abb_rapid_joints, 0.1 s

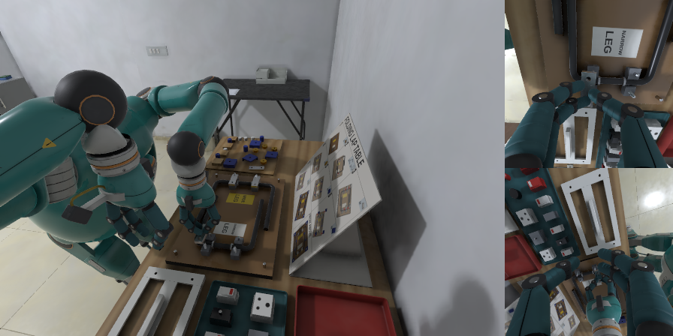R joints 116 100 -52 112 117 -112 -119, 406 -345 238, 0 0 -100, -97 25 0, 26, tips 0 -22 145, 12 21 147, -12 20 147. L joints 138 14 -85 74 -71 84 89, 419 -179 87, 0 1 -100, 100 1 0, 0, tips 0 8 144, 12 -14 148, -12 -4 143. Torso joints 354. Base. Camera 647 -591 563, -18 82 -55, 98 19 -4
T_ROB_R: MoveAbsJ [115.7,100.5,-52.4,112.0,116.8,-111.8,-118.7], vmax, fine, tool0;
T_ROB_R: g_MoveTo 25.7;
T_ROB_R: Set_thumb [0.0,-22.1,145.0];
T_ROB_R: Set_index [11.5,21.0,146.6];
T_ROB_R: Set_middle [-11.5,20.5,146.6];
T_ROB_L: MoveAbsJ [137.6,13.9,-84.6,74.5,-71.4,84.2,88.8], vmax, fine, tool0;
T_ROB_L: g_MoveTo 0.0;
T_ROB_L: Set_thumb [0.0,7.8,144.3];
T_ROB_L: Set_index [11.5,-13.7,147.9];
T_ROB_L: Set_middle [-11.5,-4.2,142.9];
Set_torso [354.3];
Set_base [0.0,0.0,0.0];

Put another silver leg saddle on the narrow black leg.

T_ROB_R: Set_thumb [0.0,-22.2,145.0];
T_ROB_R: Set_index [11.5,20.6,146.7];
T_ROB_R: Set_middle [-11.5,20.8,146.7];
T_ROB_L: MoveAbsJ [137.2,14.0,-84.9,74.1,-71.7,84.0,88.7], vmax, fine, tool0;
T_ROB_L: Set_thumb [0.0,-2.1,139.5];
T_ROB_L: Set_index [11.5,-0.3,142.3];
T_ROB_L: Set_middle [-11.5,-3.7,142.6];
Set_base [0.0,0.2,0.0];
